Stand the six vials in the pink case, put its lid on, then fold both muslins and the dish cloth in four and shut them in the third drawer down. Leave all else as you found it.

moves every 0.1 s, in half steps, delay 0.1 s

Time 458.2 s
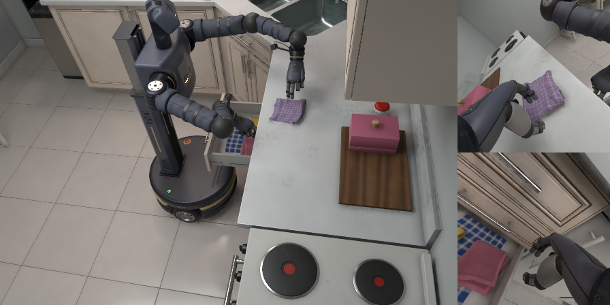C550 R488874590507600498597493478044t515517625i524576626m506576625r490540566l478540559e466789526 L541806586500600496521503598048t515485625i524422626m506421625r490460566l478461560e505771674

L502528502500498500500
L500526500500498500500
L500520500
L500514500500498500500
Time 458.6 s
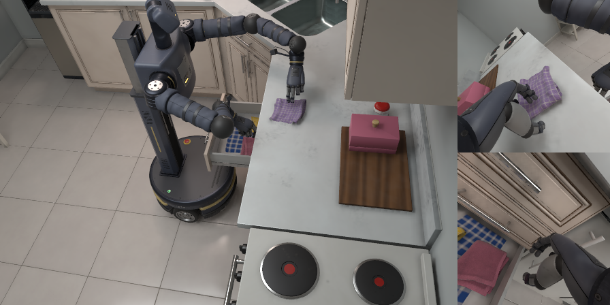C550 R488874590507600498597493478044t515517625i524576626m506576625r490540566l478540559e466789526 L542812586500600496519504598048t515485625i524422626m506421625r490460566l478461560e505773675

L500508500
hold
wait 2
L498500500
L496500499502500500500
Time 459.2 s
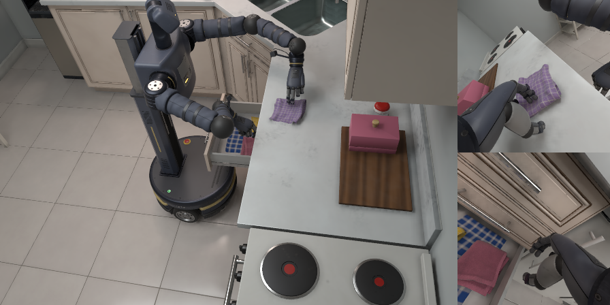C550 R488874590507600498597493478044t515517625i524576626m506576625r490540566l478540559e466789526 L542813586500600496518504598048t515485625i524422626m506421625r490460566l478461560e505774676

L496502501
L498502500
L500504500
hold
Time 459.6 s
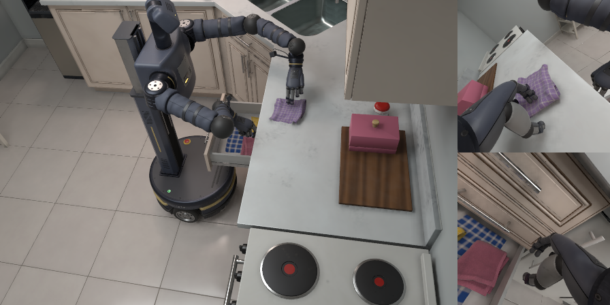C550 R488874590507600498597493478044t515517625i524576626m506576625r490540566l478540559e466789526 L541814587500600497518503598048t515485625i524422626m506421625r490460566l478461560e505774676

L500504500
hold
L500504500
hold
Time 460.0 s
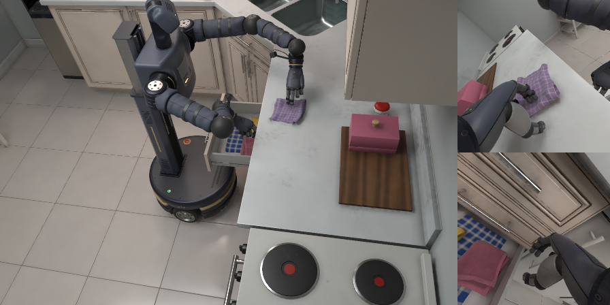C550 R488874590507600498597493478044t515517625i524576626m506576625r490540566l478540559e466789526 L541814586500600497518503598048t515485625i524422626m506421625r490460566l478461560e505775676

L500504500
hold
L500504500
hold
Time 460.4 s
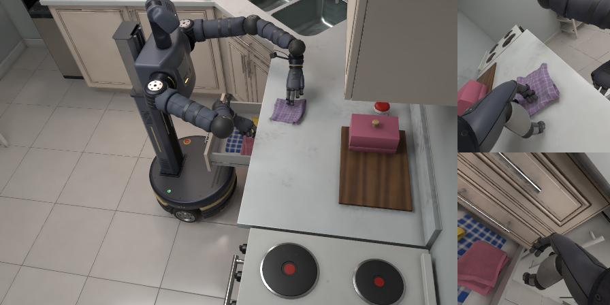C550 R488874590507600498597493478044t515517625i524576626m506576625r490540566l478540559e466789526 L541815586500600497518503598048t515485625i524422626m506421625r490460566l478461560e505775676

L498504500
L498504500
L500504500
hold
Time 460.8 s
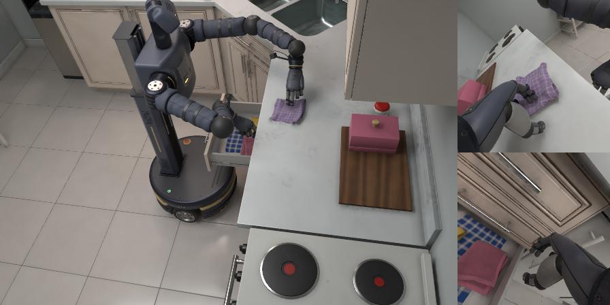C550 R488874590507600498597493478044t515517625i524576626m506576625r490540566l478540559e466789526 L541816586500600497518503598048t515485624i524422626m506422625r490460566l478461560e505775676

L500506500
Li500499500
L500500500
hold
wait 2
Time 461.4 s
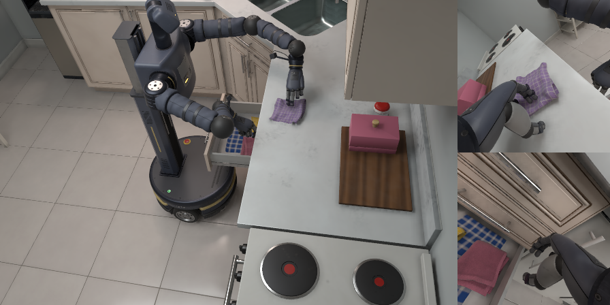C550 R488874590507600498597493478044t515517625i524576626m506576625r490540566l478540559e466789526 L541816586500600497518503598049t515485624i524421626m506422625r490460566l478461560e505775676

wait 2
L500502498502502500500t500498500i500502500m500501500
L499504494t500495500i500505500m500505500
L499504492t500495500i500505500
L499504494502500502500t500495500i500505500m500505500
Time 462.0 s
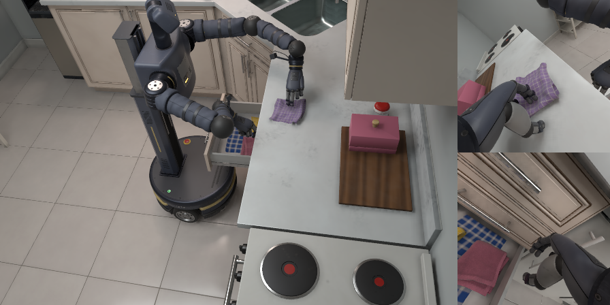C550 R488874590507600498597493478044t515517625i524576626m506576625r490540566l478540559e466789526 L541816586500600498519502598043t515483625i524424626m506425625r490460566l478461560e505775675

L499504494t500495500i500505500m500505500
L499504494500500500500t500496500i500505500m500505500
L499504494t500496500i500505500m500504500
L499504494t500495500i500505500m500504500
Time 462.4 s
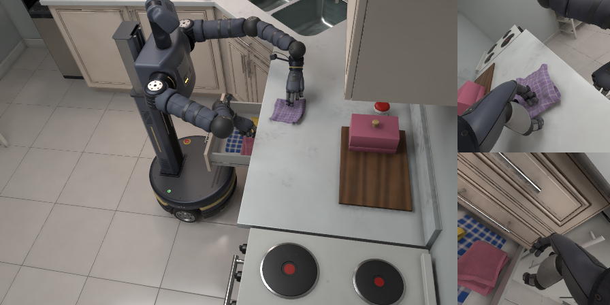C550 R488874590507600498597493478044t515517625i524576626m506576625r490540566l478540559e466789526 L541816584499600498519502598032t515477625i524430625m506431625r490460566l478461560e505775673

L499504494t500495500i500505500m500504500
L499504494500500500500t500495500i500505500m500504500
L501504494t500495500i500505500m500504501
L501504496t500495500i500505500m500504501
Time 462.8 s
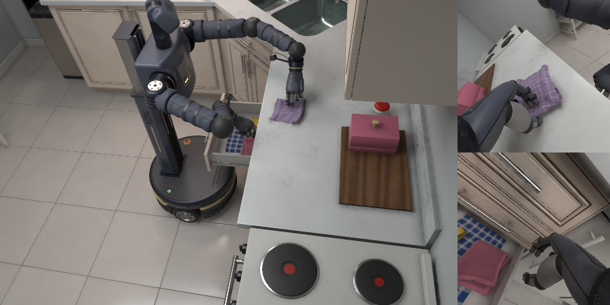C550 R488874590507600498597493478044t515517625i524576626m506576625r490540566l478540559e466789526 L540816583499600498520502598021t515472625i524436625m506436625r490460566l478461560e505775672

L499504496498500500500t500495500i500505500m500505500
L499504494t500494500i500506500m500505500
L499504494t500494500i500506500m500505500
L499506494498500500500t499493499i500506500m500505500
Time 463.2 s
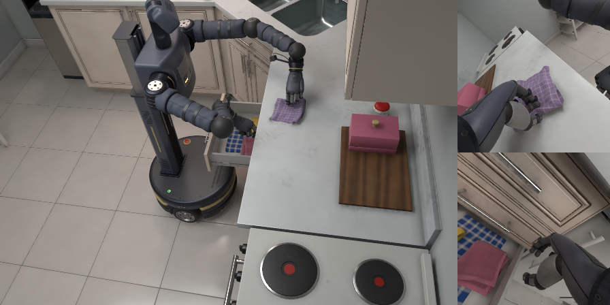C550 R488874591507600498597493478044t515517625i524576626m506576625r490540566l478540559e466789526 L540816582499600497520503598010t515467625i524442626m506442625r490460566l478461560e505776671

Lt500493499i500506500m500505500
L500506498t500492499i500506499m500506500
Li500507498m500506499
Lt500497499m500506499
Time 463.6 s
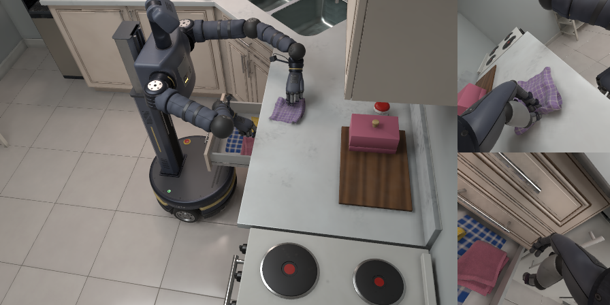C550 R488874591507600498597493478044t515517625i524576626m506576625r490540566l478540559e466789526 L540816581499600496520504598002t515464626i524448626m507447626r490460566l478461560e505776671

Lt501487496i498505498m499505497l501500499
Lt503469486i495513494m498513492r500500497l501500497
Lt506454474i493520490m497520487
Lt507451469i492523487m497522485r500500497l501500497
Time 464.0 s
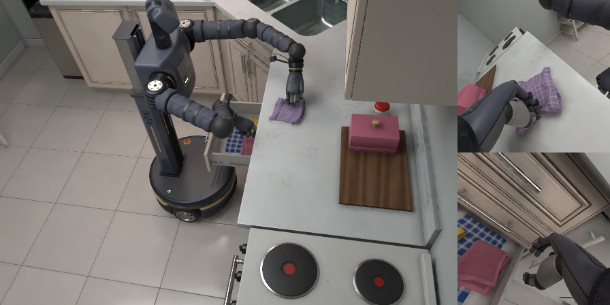C550 R488874590507600498597493478044t515517625i524576626m506576625r490540566l478540559e466789526 L540816581499600496520504598000t515462625i524450625m508449625r490460564l479461558e505776671

Lr500500497l501500497
hold
Lm497523485r500500497l500500498
Li492522488r500499497l500500498
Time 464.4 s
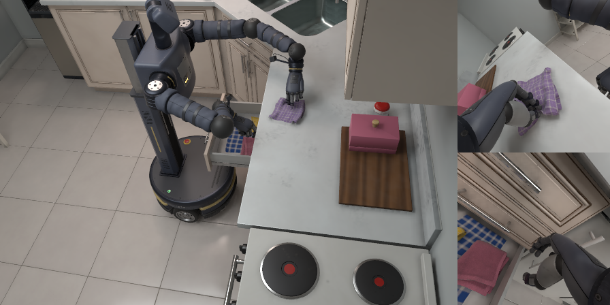C550 R488874590507600498597493478044t515517625i524576626m506576625r490540566l478540559e466789526 L540816581499600496520504598000t514461624i524451625m506449625r490460561l479461555e505776671

Ll500499498
Lt508453470r500499497l500499498
L500504500
L500500500i492523488r500499498l500499498
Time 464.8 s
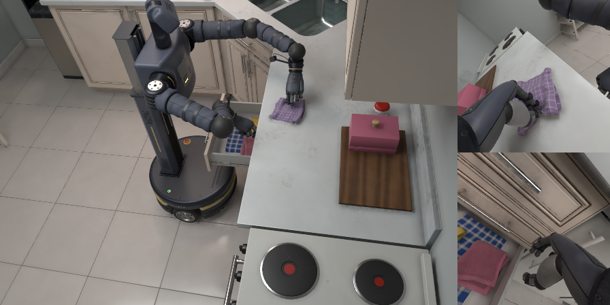C550 R488874590507600498597493478044t515517625i524576626m506576625r490540566l478540559e466789526 L540816581499600496520504598000t514461624i524451625m506449625r490459558l478460553e505776671

L500492498502498500500
L499484496504498499500t508453470i492523487r500498499l500499499
L499478496i492523487m497524484
L499476494502500500500
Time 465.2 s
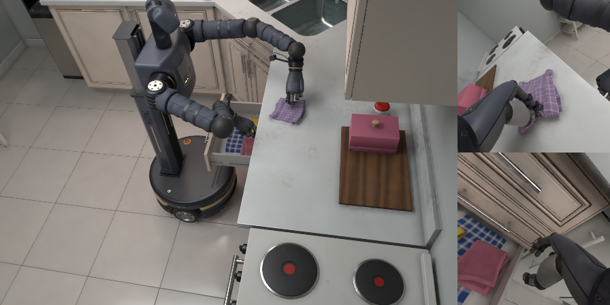C550 R488874590507600498597493478044t515517625i524576626m506576625r490540566l478540559e466789526 L540813580500600498519502598000t514459624i524452625m506449626r490458556l478459551e505775670

L499474494502500500500
L499474492
L497476492502500500500
L497476492
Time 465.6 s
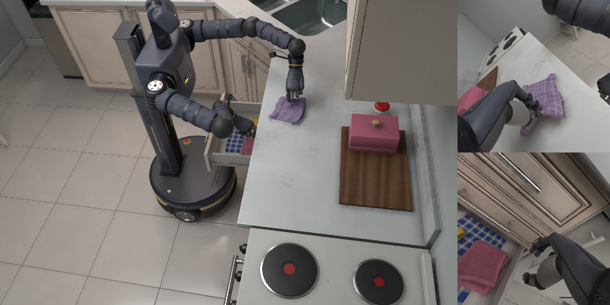C550 R488874590507600498597493478044t515517625i524576626m506576625r490540566l478540559e466789526 L540808579500600499519501598000t513459624i524452625m506449626r490457556l478459551e504772667

L499476492502498500500
L499480492
L499484494
L499486496
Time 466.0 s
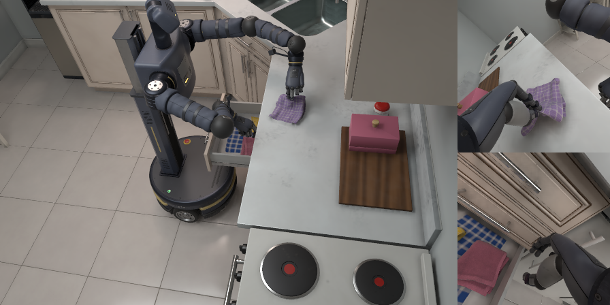C550 R488874590507600498597493478044t515517625i524576626m506576625r490540566l478540559e466789526 L540803577500600500518500598000t513459624i524452625m506449626r490457556l478459551e503769664

L498490498
hold
L500498500
hold
hold
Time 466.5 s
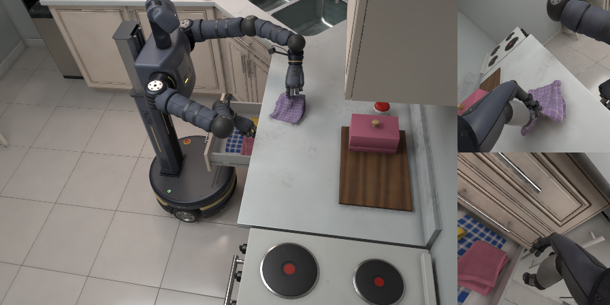C550 R488874590507600498597493478044t515517625i524577626m506576625r490540566l478540559e466789526 L539802577500600500518500598000t513459624i524452625m506449626r490457556l478459551e503768664

L497494496
L497488494e497486492
L497478492
L495474493502502500500
L495470491
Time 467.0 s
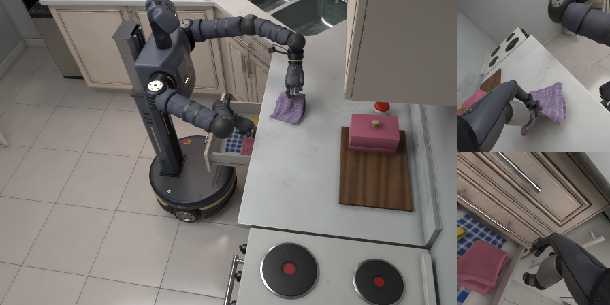C550 R488874590507600498597493478044t515517625i524576626m506576625r490540566l478540559e466789526 L539799576500600500518500598000t513459624i524452625m506449626r490457556l478459551e502766662

L495472491
L495470493
L495470497
L496470499
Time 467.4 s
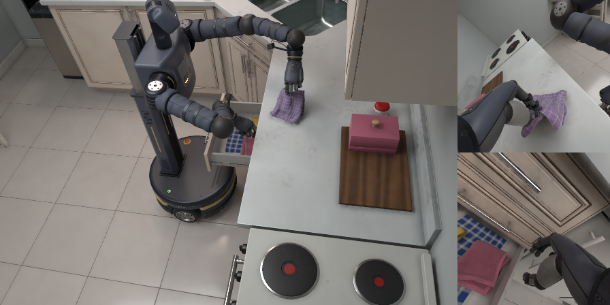C550 R488874590507600498597493478044t515517625i524576626m506576625r490540566l478540559e466789526 L538793574500600501519499598000t513459624i524452625m506449626r490457556l478459551e501762658

L494470499
L494470501
L495472505
L497474505
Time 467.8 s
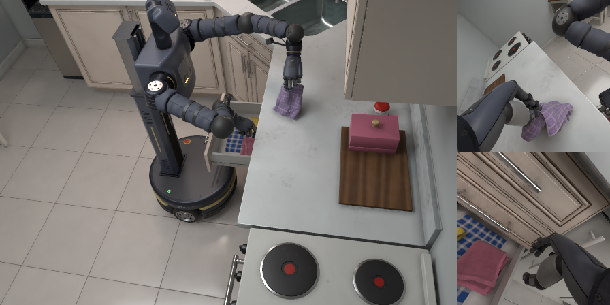C550 R488874590507600498597493478044t515517625i524576626m506576625r490540566l478540559e466789526 L537786574500600501519499598000t513459624i524452625m506449626r490457556l478459551e500759657

L497478505
L497484505
L498490502
L498494502
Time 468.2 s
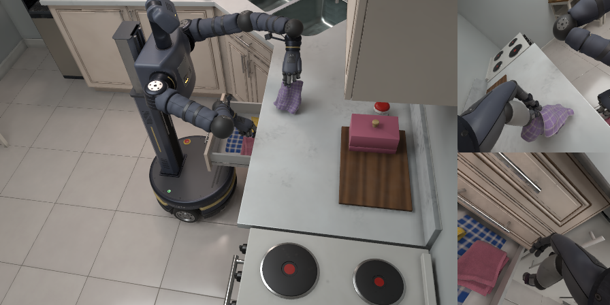C550 R488874590507600498597493478044t515517625i524576626m506576625r490540566l478540559e466789526 L536782575500600501519499598000t513459624i524452625m506449626r490457556l478459551e499757657

hold
hold
hold
hold
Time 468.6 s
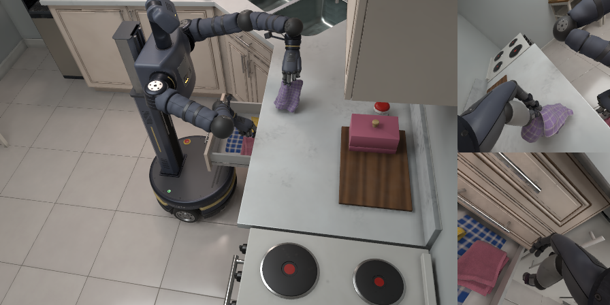C550 R488874590507600498597493478044t515517625i524576626m506576625r490540566l478540559e466789526 L536781575500600501519499598000t513459624i524452625m506449626r490457556l478459551e499757657

hold
L499494504
L497488510500500498500
L497480519e502486526
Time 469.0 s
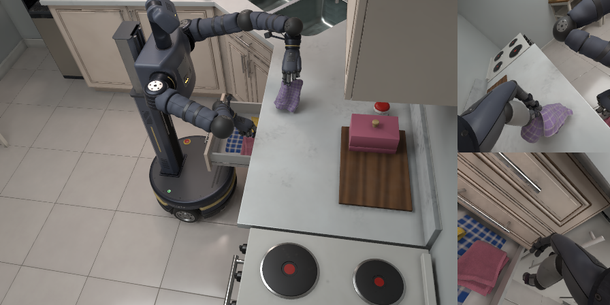C550 R488874590507600498597493478044t515517625i524576626m506576625r490540566l478540559e466789526 L536780575500600501519499598000t513459624i524452625m506449626r490457556l478459551e499756658

L496476525e502482528
L496476527498500500500
L494480529
L496482531
